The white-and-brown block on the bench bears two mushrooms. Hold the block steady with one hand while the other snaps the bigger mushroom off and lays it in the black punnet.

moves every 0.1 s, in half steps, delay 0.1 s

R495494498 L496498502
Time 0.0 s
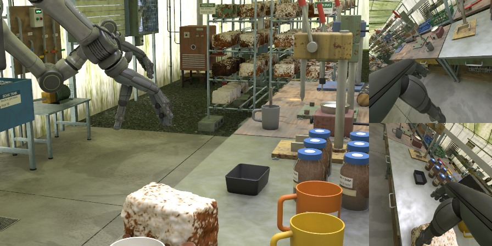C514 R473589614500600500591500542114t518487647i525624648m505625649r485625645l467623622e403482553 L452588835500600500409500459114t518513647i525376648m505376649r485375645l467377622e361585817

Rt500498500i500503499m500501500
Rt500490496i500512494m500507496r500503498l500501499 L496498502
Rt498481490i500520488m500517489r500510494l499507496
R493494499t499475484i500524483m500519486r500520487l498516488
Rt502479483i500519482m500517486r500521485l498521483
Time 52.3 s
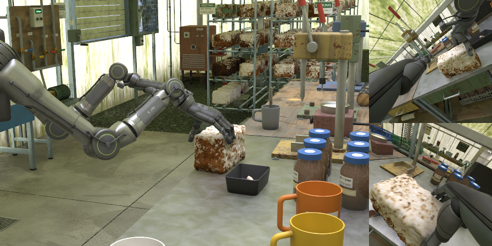C514 R530633733518597518597487478114t518470637i526631645m505621649r485618645l467625621e433621680 L483618790538593502408537513035t566376589i532330616m505318621r479328616l453354601e374629784

R497494499t500501500i499500500m500501500l500496502
R497490499t500499499i499500500r500501500
R496486500i500501500m500501500r500502500l500500499
R496482500t500497499i501501499m500501500r500502500l500502499
R499482507500502500500t501495498i501503498m500504500r500504500l500504498
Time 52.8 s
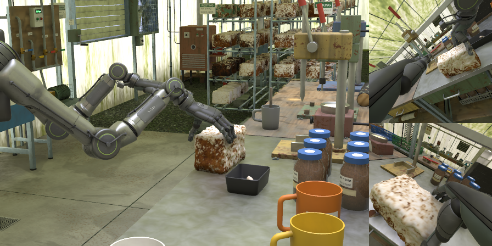C514 R530632732517597518597487478114t518469636i525633645m505623649r485619645l467621623e433621680 L483618790538593502408537513035t566376589i532330616m505318621r479328616l453354601e374629784

R510484531500510500500t501495495i500508494m500510496r500510498l500512492
R521492557500516500500t500492491i499512490m500515491r500514494l500514490
R524502571498518501500t499491491i499513489m500517488r500515491l498516486
R525512573498518501500m500516488r500515489l498512489
R523522565500516500500m500510492r500509493
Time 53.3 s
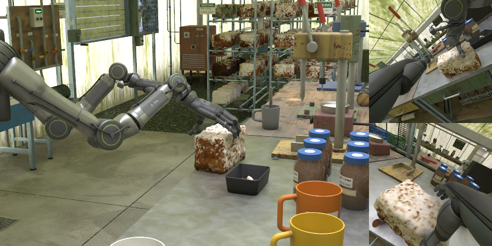C514 R534631741518597516595488470114t517458627i525646633m505641638r485637637l466640609e435615687 L483618790538593502408537513035t566376589i532330616m505318621r479328616l453354601e374629784

R518524554500512500500i500501499r500510492
R509518534t500501501l500501499
Rt500502501
Rt500503502
Rt500503502
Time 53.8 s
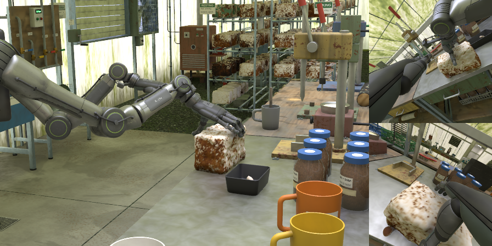C514 R537635750518597515593488464114t518458626i525649631m505648632r485649628l465645604e437607696 L483618790538593502408537513035t566376589i532330616m505318621r479328616l453354601e374629784

Rt500503502
Ri500499501m500499501l500499502
Rt500504505i500495504m500496504r500496504l501496505
Rt500508508i500492507m500492507r500493506l502493507
Rt500510508i500490508m500490508r500490508l502491508
Rt500511507i500489508m500489508r500490508l501491508
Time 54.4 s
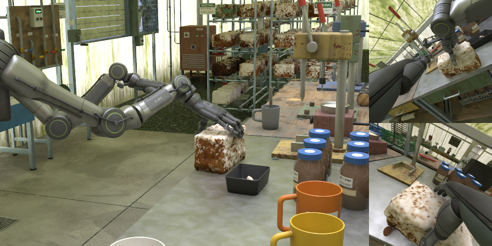C514 R537635750519597515593488464114t518466635i525643637m505643638r485644632l467638611e437607696 L483618790538593502408537513035t566376589i532330616m505318621r479328616l453354601e374629784

Rt500508505i500489507m500489507r500489508l499492506
Rt500505503i500499500m500489506r500489507l499493505
Rt500493497m500489505r500489506l500501499
Rt500488493m500490503r500489503
R496500500t500504501i500491504m500497500r500498501l500499500
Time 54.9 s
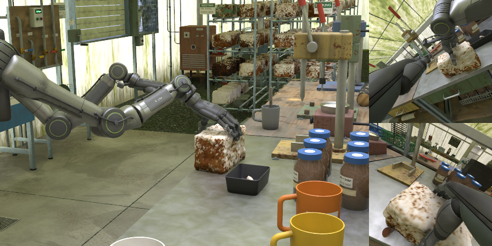C514 R537634749519597515593487464114t518469637i525637640m505627648r485627644l467631617e437607696 L483618790538593502408537513035t566376589i532330616m505318621r479328616l453354601e374629784

Rt501527509i499482507m500493500r500497501l500499501
Rt502545511i499474507m500487500r500501500l500498502
Rt502540507i499475506m500487501r500494502l500498502
Rt502535503i499471508m500483503r500491502l500493505
Rt501535502i499470508m500482503
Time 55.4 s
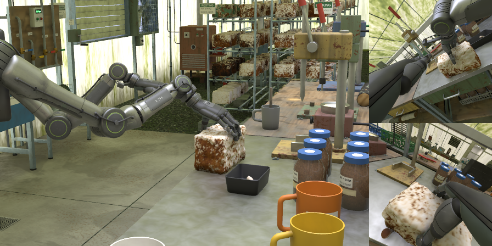C514 R538634749519597515593487464114t519491646i525630644m505625648r485624645l467628619e437606696 L483618790538593502408537513035t566376589i532330616m505318621r479328616l453354601e374629784

Rm501481502
Rt500537501m501484501r500495501l500498501
Rl500499500
hold
Rl500501499
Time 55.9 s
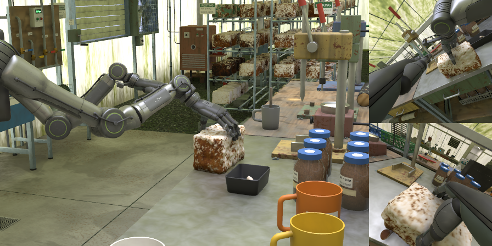C514 R537634749520597515592486464114t519490646i525629645m504623649r485621645l467624622e437607696 L483617790538593502408537513035t566376589i532330616m505318621r479328616l453354601e374629785

hold
R497504499
R493500488502494504500t500537501r501496501l500499501
R486498474502488504500
R475496450499482503500
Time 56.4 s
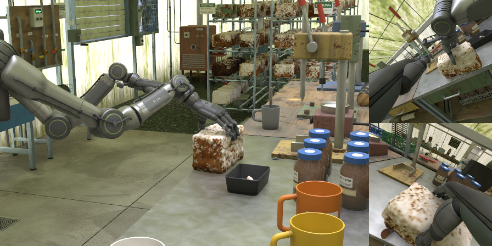C514 R536634749520597515593487466114t521491647i525631645m504624649r485622645l467625621e436608696 L483618790538593502408537513035t566376589i532330616m505318621r479328616l453354601e374629785

R466494428499480503500t495536501m501483501
R457494403501482502500t492535501i499467507m500482501
R454494384502484504500t490535500
R452496376502488504500
R453496378502492504500
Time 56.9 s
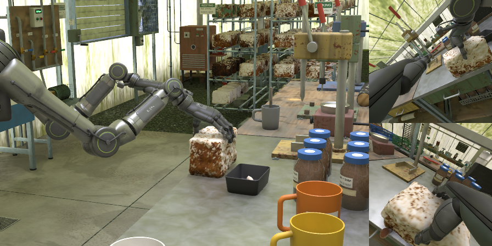C514 R528634732518597517597486479114t521493647i527633644m505626649r486624644l467626621e431623680 L483617790538593501408537513035t566376589i532330616m505318621r479328616l453354601e374629784

R453496382t492534500r501492502l501497502 L498498501
R456496383
R456496380t492533500l501495503
R456496376l500493504
R455496374
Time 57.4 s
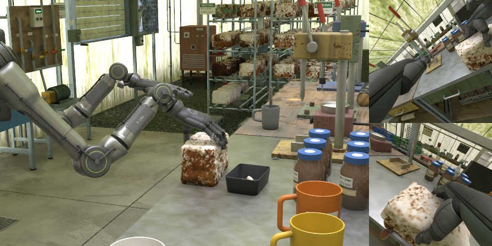C514 R520633712518597518597485481114t520493647i527632644m505626649r486625644l468626620e427631665 L483618790538593501408537513035t566376589i532330616m505318621r479328616l453354601e374629785

R455496377
R456496379501502506500 L496498497
R456498379
R457496378501498506500
R458498375500496504500
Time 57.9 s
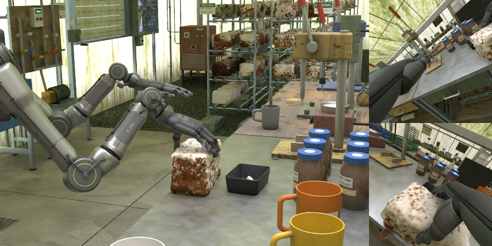C514 R511633689518597518597485482114t520493647i527632644m505626649r486625644l468626621e423635641 L483618790538593501408537513035t566376589i532330616m505318621r479328616l453354601e374629784

R463498375501490506500
R466498373501484506500
R471496373501476506500t491532500i496465507m501480501r500491502
R473496374501470506500
R477498376501464506500
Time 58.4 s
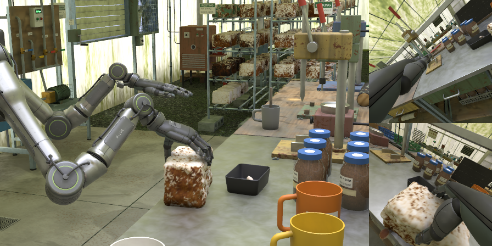C514 R504633665516597519599485494114t520493647i527632644m505626649r486625644l468625621e418629606 L483618790538593501408537513035t566376589i532330616m505318621r479328616l453354601e374629785

R481498379501462506500 L498498501
R482498382501460506500
R485498383501460506500t489532500r501491502l501494503
R485498383501460506500
R484498386501462506500
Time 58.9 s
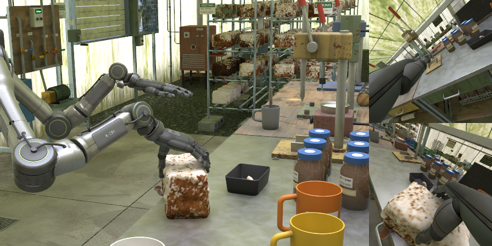C514 R500634643509597523596485523114t520493647i526632644m505626649r486625644l468625621e408604569 L483618790538593502408537513035t566376589i532330616m505318621r479328616l453354601e374629785

R484498386499462507500
R487498387498462505500
R490498388498464505500
R492498391498466505500
R493498393497466506500
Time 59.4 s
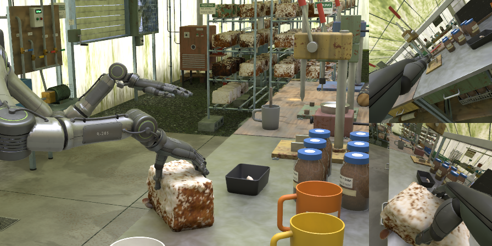C514 R497633622502597525586485549114t520493647i527632644m506626649r486625644l468625621e401580553 L483618790538593501408537513035t566376589i532330616m505318621r479328616l453354601e374629785

R491498394497466506500t489531500r500490502
R490498392497464506500t501536500i498469507m499482501r499492502l498498501
R488498388497462506500
R487498387496460505500
R486496385496460505500t496534500i497467507l500498501
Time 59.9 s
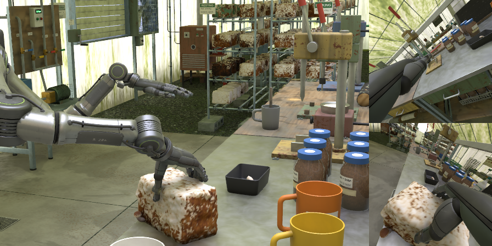C514 R495634602496597524569486571114t524494648i527633644m505626649r486625644l467625620e400571550 L483618790538593502408537513035t566376589i532330616m505318621r479328616l453354601e374629785

R485496392498462505500
R487496400498464505500t493534500
R489496415497470506500
R490496426496474505500t492534500i499466508m501481501r501491502
R490496439496478505500
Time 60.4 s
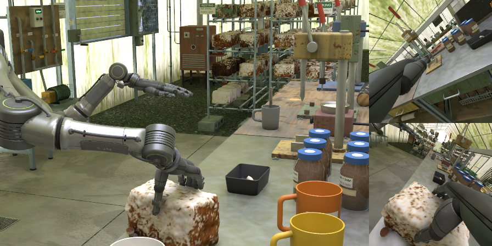C514 R493634582490597522549486586114t523494648i526634644m504627649r485625644l467625620e406573554 L483618790538593502408537513035t566376589i532330616m505318621r479328616l453354601e374629785

R491496450496484505500t492534500l501498502
R493496465496490505500
R495496478
R495496487496498502500t492533499l501495503
hold
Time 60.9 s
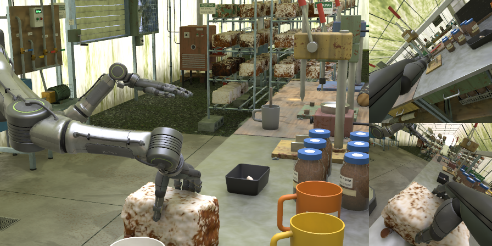C514 R492634575487597521541486590114t521494648i527634644m505627649r486626644l468627620e411576557 L483618790538593502408537513035t566376589i532330616m505318621r479328616l453354601e374629785

hold
Rr502490502l501494504
Rt496523502i499476506m501486501r501493502l501496503
Rt498507501i500494502m500496500r500498501l500499501 L498498501
R499494503t500501500i500501500m500501500r500501500l500501499
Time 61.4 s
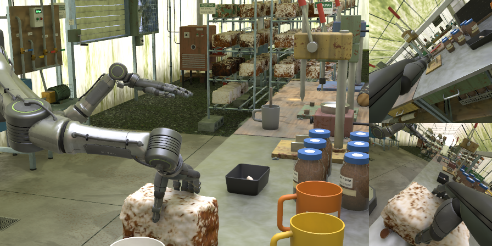C514 R491634574487597521541486590114t521493647i527633644m505626649r486625644l468626621e411575557 L483617789538593502408537513035t566376589i532330616m505318621r479328616l453354601e374629785

R499492503t500501500i500502499
R501492506t499501500m500501499r500501500l500502499 L497500504
Rt499501500i499501499m500501499r500501499
R499486507t498499501i500503498m500504498r500504498l500503498
R498466505t497495500i499505496m500506496r500506496l499505496 L496498502
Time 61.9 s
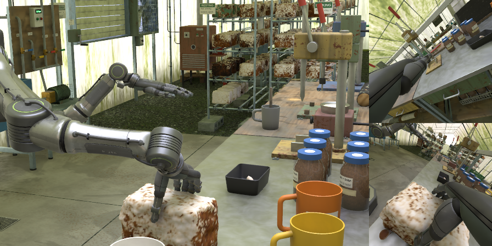C514 R491633573486597520541487590114t522488646i527636642m505629648r486627643l468628619e412575557 L483618790538593502408537513035t566376589i532330616m505318621r479328616l453354601e374629785

R496442505t496491496i499507494m500508494r499508495l499507495
R495412507t497489493i499508493m500509493r499509494l499508494
R491394509t500487491i499509492m500510492r500510493l499508493
R486384516t501489493i499510491m500510492r500509493l499507493
R481386524t499493495i500509492m500509492r500509492l498508492 L497496499
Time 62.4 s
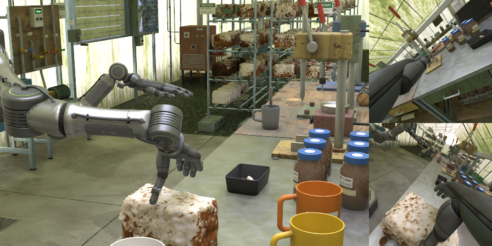C514 R491617575486597519541488591114t519469637i525649631m505644636r485642633l466640609e410563554 L483618790538593502408537513035t566376589i532330616m505318621r479328616l453354601e374629785

R481400528t499496497r500506495
R483420527t499498498i500501499m500501499r500502498l499503497
R487450518i500498501l500500501
Ri500497502m500498502l500498502
Ri500497502l500499501
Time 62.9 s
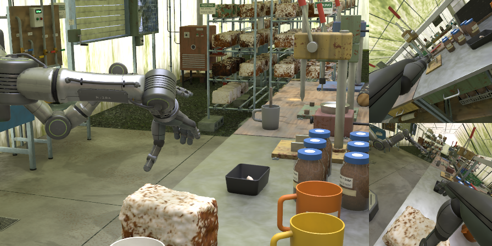C514 R489602579486597519541488591114t518464633i525652627m505648633r485647629l465643605e406548551 L483618790538593502408537513035t566376589i532330616m505318621r479328616l453354601e374629785

R494496501i500497502 L497498499
Ri500497502
Ri500498503
Ri500498503
Ri500497503
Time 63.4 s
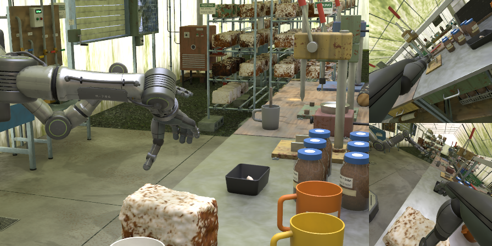C514 R489602579486597520541487591114t518464633i525649631m505647634r485647629l465643606e406547551 L483618790538593502408537513035t566376589i532330616m505318621r479328616l453354601e374629785

hold
R493498504
hold
R493496504
hold
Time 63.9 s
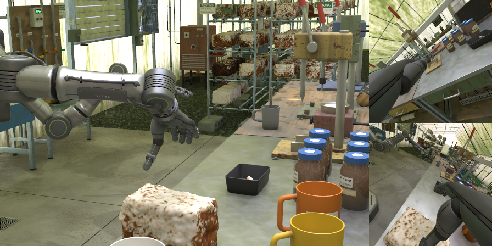C514 R488602580486597520541488591114t518464633i525646633m505647634r485647629l465643606e406547551 L483618790538593502408537513035t566376589i532330616m505318621r479328616l453354601e374629785

hold
hold
hold
hold
hold
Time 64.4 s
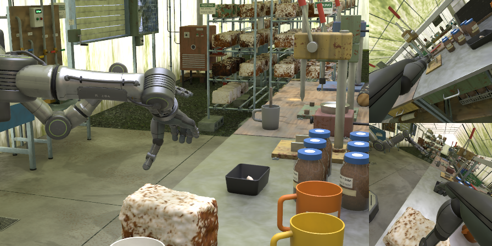C514 R488602580486597520541488591114t518464633i525646633m505647634r485647629l465643606e406547551 L483618790538593502408537513035t566376589i532330616m505318621r479328616l453354601e374629785

hold
hold
hold
hold
hold
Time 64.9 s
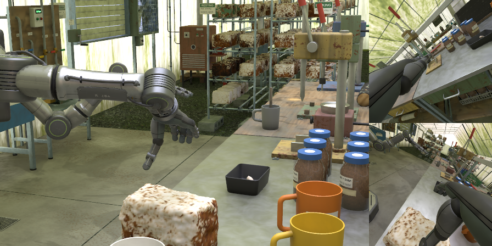C514 R488602580486597520541487591114t518464633i525646633m505647634r485647629l465643606e406547551 L483618790538593502408537513035t566376589i532330616m505318621r479328616l453354601e374629785

done
